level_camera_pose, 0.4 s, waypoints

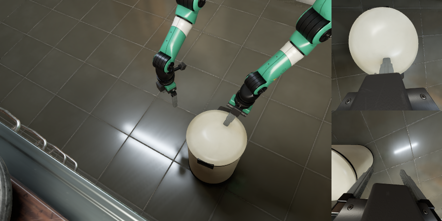R -86 971 589, 0 100 0, -53 0 85, 80. L 148 979 458, -32 93 -14, -82 -20 54, 0. Camera 1377, -9 88 47, 99 10 0
R478743397500600500447500585080 L537745364468593486418480554000

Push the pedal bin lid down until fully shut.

L539735365467593486418480554040
